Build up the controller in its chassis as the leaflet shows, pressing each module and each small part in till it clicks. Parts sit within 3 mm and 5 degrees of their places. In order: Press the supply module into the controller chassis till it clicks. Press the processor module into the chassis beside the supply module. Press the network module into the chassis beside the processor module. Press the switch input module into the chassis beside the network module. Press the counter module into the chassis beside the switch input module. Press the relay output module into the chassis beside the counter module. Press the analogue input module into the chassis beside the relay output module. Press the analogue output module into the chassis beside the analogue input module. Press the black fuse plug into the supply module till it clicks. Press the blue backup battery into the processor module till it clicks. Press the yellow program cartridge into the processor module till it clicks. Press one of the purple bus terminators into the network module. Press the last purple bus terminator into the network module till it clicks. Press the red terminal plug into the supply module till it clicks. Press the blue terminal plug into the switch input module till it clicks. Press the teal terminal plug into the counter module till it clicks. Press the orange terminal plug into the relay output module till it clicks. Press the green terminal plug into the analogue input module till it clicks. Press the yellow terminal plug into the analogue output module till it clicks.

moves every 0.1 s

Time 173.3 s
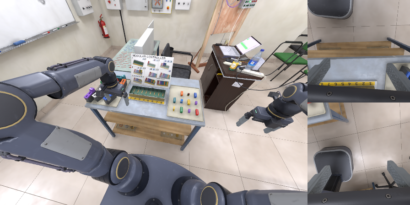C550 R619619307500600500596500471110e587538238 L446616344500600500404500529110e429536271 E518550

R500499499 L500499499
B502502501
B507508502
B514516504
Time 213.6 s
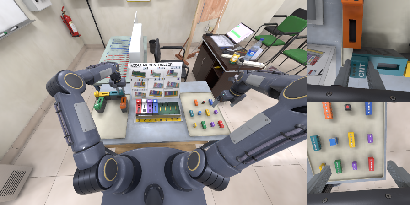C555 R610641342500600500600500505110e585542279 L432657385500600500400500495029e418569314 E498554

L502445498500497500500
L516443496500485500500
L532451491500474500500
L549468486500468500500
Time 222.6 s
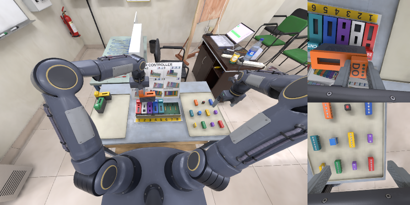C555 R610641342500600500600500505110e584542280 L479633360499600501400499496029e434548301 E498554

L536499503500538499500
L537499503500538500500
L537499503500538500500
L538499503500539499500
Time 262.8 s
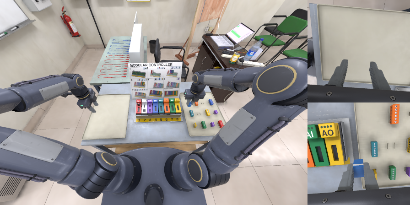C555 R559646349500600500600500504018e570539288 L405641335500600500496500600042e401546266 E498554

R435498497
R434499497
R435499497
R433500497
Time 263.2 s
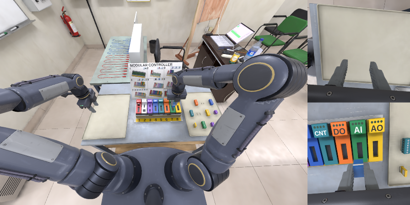C555 R528645347500600500600500504018e559540293 L405641335500600500496500600042e401546266 E498554

R435500497
R435499497
R435499497e466509515
R435501497
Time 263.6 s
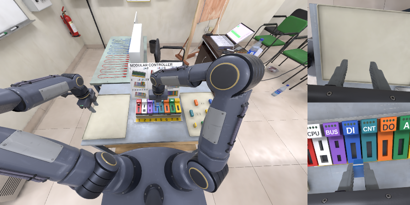C555 R501645346500600500600500504018e545542299 L405641335500600500496500600042e401546266 E498554

R441504497
R455514497501501501500
R470523498
R487525499
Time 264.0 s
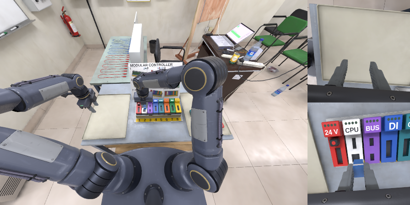C555 R482651345500600500600500504018e531548304 L405641335500600500496500600042e401546266 E498554

R497519499
R502511499
R502504499500500500500
hold
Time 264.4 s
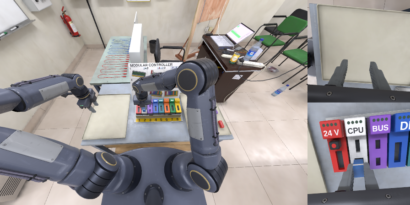C555 R480656345500600500600500504018e529550306 L405641335500600500496500600042e401546266 E498554

hold
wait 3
R502499499
hold
hold
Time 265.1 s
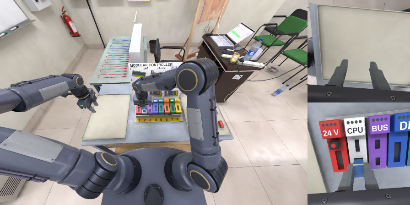C555 R481656345500600500600500504018e529550306 L405641335500600500496500600042e401546266 E498554

hold
R501500499
R501501500499499500500
R502504500
R501506499
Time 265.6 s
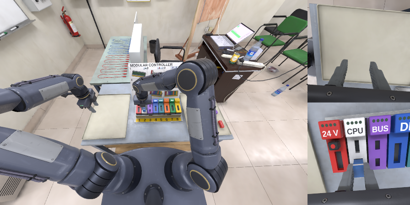C555 R481657345500600499600500504018e529551306 L405641335500600500496500600042e401546266 E498554

R501512498
R502518499
R502517499
hold
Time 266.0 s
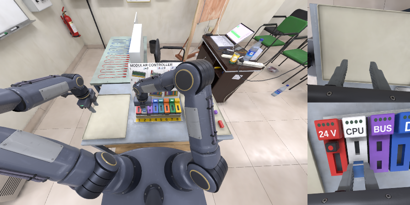C555 R481660346500600500600500504018e528552308 L405641335500600500496500600042e401546266 E498554

R502505499
R502500499
R502498499
hold
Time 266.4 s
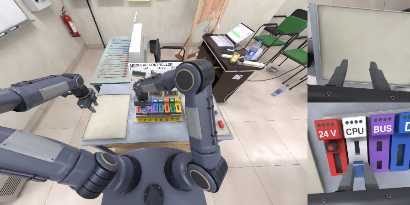C555 R481660345500600499600500504018e528552307 L405641335500600500496500600042e401546266 E498554

hold
hold
R501499499500500500510
R501499499500500500509
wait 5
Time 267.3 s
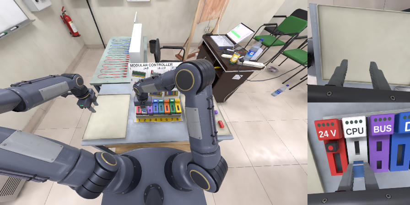C555 R481660345500600499600500504018e528552307 L405641335500600500496500600042e401546266 E498554

hold
hold
hold
R501496499
R501484499
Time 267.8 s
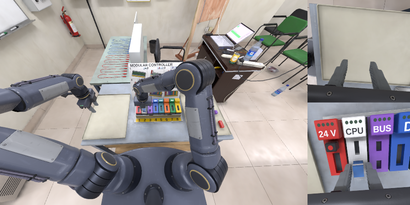C555 R481660345500600499600500504027e528551307 L405641335500600500496500600042e401546266 E498554

R505471499501500500495
R521468494
R541475489
R555486487
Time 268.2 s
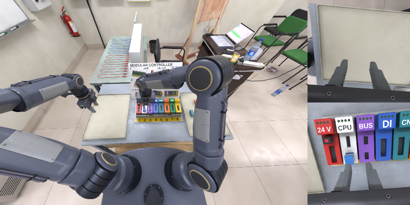C555 R489649343500600500600500505023e537544301 L405641335500600500496500600042e401546266 E498554

R561494486
R564499484
R564500483
R563500484
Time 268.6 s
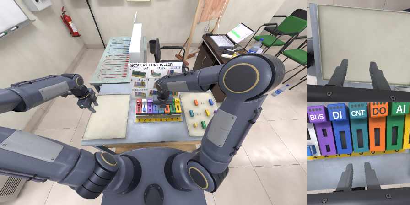C555 R514647338499600500600501505022e554539292 L405641335500600500496500600042e401546266 E498554

R564499484
R563499484
R563500484500499499500
R563502484
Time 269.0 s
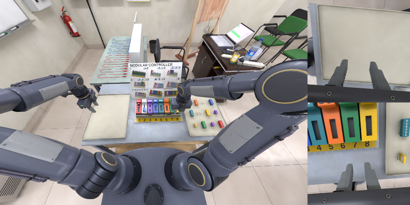C555 R540647332500600500600500505022e568536281 L405641335500600500496500600042e401546266 E498554

R563504485
R561511485
R556519486
R545531488
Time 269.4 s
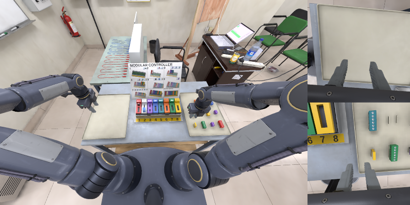C555 R564652326500600500600500505022e575536274 L405641335500600500496500600042e401546266 E498554

R533540491
R518540495
R507531498
R501518499
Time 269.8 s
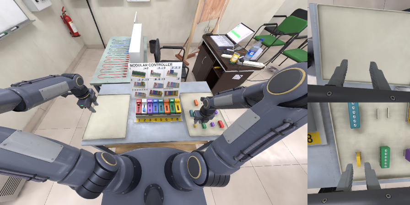C555 R574667324500600500600500505022e576541285 L405641335500600500496500600042e401546266 E498554

R500506499
hold
hold
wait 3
R499500499
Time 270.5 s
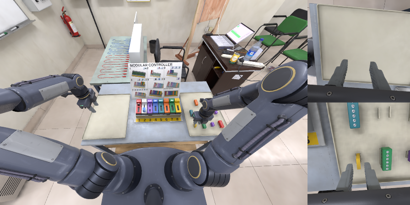C555 R574669324500600500600500505022e576541287 L405641335500600500496500600042e401546266 E498554

hold
hold
hold
R500509499
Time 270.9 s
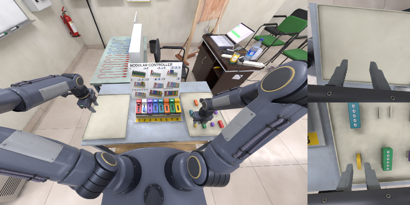C555 R573669324500600500600500505022e576541287 L405641335500600500496500600042e401546266 E498554

R500518499500499501500
R501521499
R501517499501500500478
R500510499
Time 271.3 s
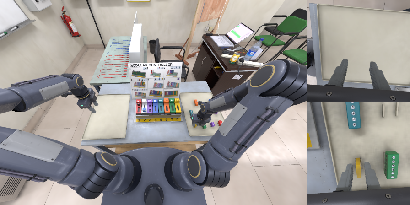C555 R573677324500600500600500506022e576545295 L405641335500600500496500600042e401546266 E498554

R499504499
R500500499500500500500
hold
hold
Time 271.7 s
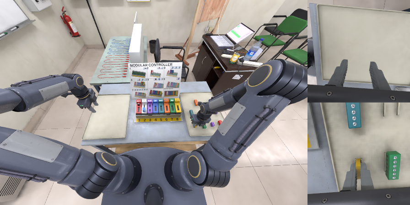C555 R573678324500600500600500506007e576546296 L405641335500600500496500600042e401546266 E498554

R500497500
R500488500
R500475500
R500460499
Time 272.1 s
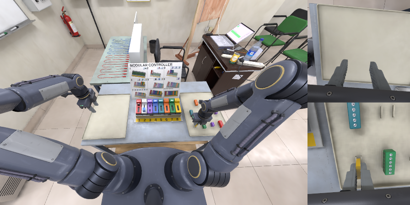C555 R573671324500600501600500506007e576543291 L405641335500600500496500600042e401546266 E498554

R497450500
R486446504
R471448509
R454460516
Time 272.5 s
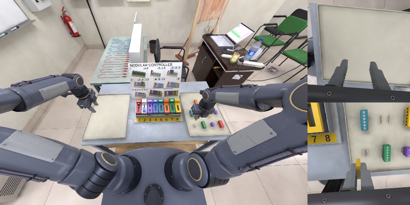C555 R565650327500600501600500506007e575536273 L405641335500600500496500600042e401546266 E498554

R442476519
R436489521
R433494522
R435498521500501501500
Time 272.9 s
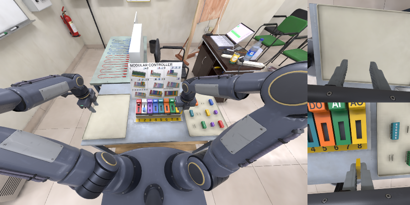C555 R543645334501600500600499506007e568536280 L405641335500600500496500600042e401546266 E498554

R435500521
R434500522
R434500522
R434500521
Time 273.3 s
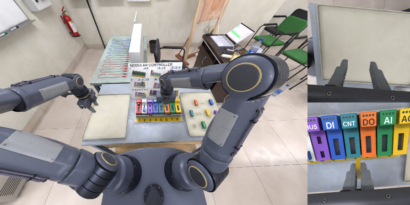C555 R512645344500600500600500505007e554539294 L405641335500600500496500600042e401546266 E498554

R435500521
R436500521
R439503520
R454513515
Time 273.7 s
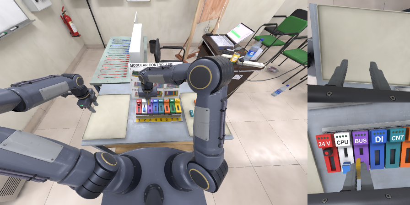C555 R486646352500600500600500505007e537547304 L405641335500600500496500600042e401546266 E498554

R469523510
R485526505501501501500
R496521501
R501512500
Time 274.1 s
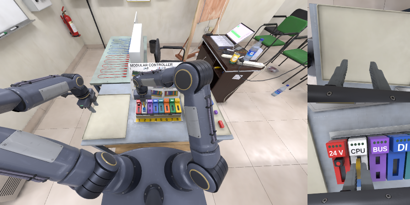C555 R480656354500600500600500504007e528553309 L405641335500600500496500600042e401546266 E498554

hold
hold
R502499499
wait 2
R502499499
hold
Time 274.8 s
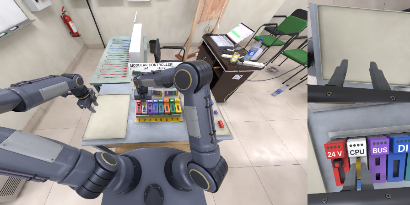C555 R481656355500600500600500504007e528554310 L405641335500600500496500600042e401546266 E498554

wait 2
R501501498
R501502498
R501504498
R501506499
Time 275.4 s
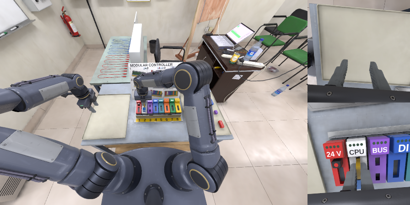C555 R481657354500600500600500504007e528554310 L405641335500600500496500600042e401546266 E498554

R501513499
R501518499
R502517499500500499500
hold
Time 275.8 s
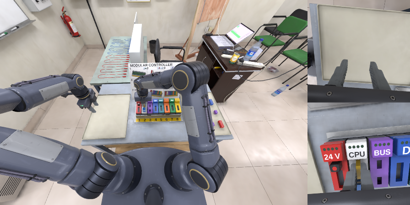C555 R480661355500600501600500504007e527555311 L405641335500600500496500600042e401546266 E498554

R502505499
R502500499
R502498499
hold
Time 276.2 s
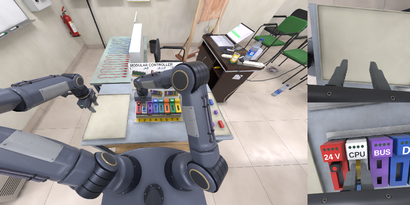C555 R481660354500600500600500504007e527555311 L405641335500600500496500600042e401546266 E498554

hold
hold
R502499499500500500510
R502499499500500500509
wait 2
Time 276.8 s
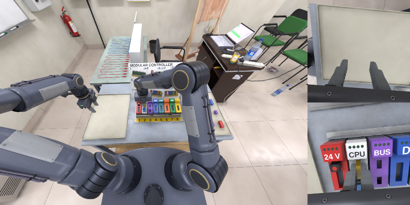C555 R481660354500600501600500504011e527555311 L405641335500600500496500600042e401546266 E498554

hold
hold
R500496499
R501483499
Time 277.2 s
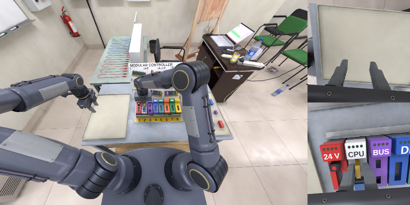C555 R481660354500600500600500504016e527555311 L405641335500600500496500600042e401546266 E498554

R505470498500500500514
R523467493
R544475488
R560486485
